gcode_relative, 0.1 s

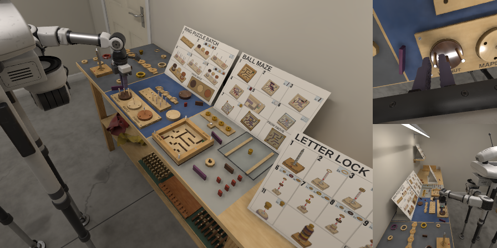R 583 170 71, 0 0 -100, 0 -100 0, 15. Base. Camera 181 -800 696, 49 57 -66, 78 -63 4

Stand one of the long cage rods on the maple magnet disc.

G91 G1 X0.0 Y0.1 Z1.9 A0.0 B0.0 C0.0 S19.7
